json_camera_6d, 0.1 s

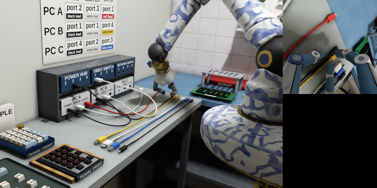R 119 -16 1249, 23 55 80, 96 -27 -9, 28, tips 0 -22 147, 19 11 147, -19 11 147. Base. Camera 383, 6 -95 -29
{"arm": {"position": [0.119, -0.016, 1.249], "rotation": [-0.165, -0.788, 0.593, 0.959, -0.269, -0.091], "gripper": 0.028, "thumb": [0.000, -0.022, 0.147], "index": [0.019, 0.011, 0.147], "middle": [-0.019, 0.011, 0.147]}, "base": [0.000, 0.000, 0.000]}

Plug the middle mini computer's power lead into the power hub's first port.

{"arm": {"position": [0.116, -0.005, 1.254], "rotation": [-0.167, -0.789, 0.592, 0.959, -0.269, -0.088], "gripper": 0.028, "thumb": [0.000, -0.022, 0.147], "index": [0.019, 0.011, 0.147], "middle": [-0.019, 0.011, 0.147]}, "base": [0.000, 0.000, 0.000]}
